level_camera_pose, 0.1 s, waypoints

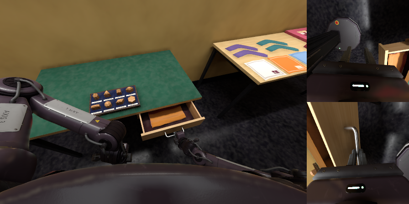R 165 804 272, -19 74 64, 20 67 -71, 10. L -140 614 75, 0 100 0, 1 0 100, 40. Base. Head 0 54. Camera 1509, 0 82 58, 100 0 0
R541701318481574564520567429010 L465654269500600500501500600040 B500500500 E500500

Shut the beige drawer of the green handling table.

R539701328482574565520567429000 L465654269500600500500500600040 E499500
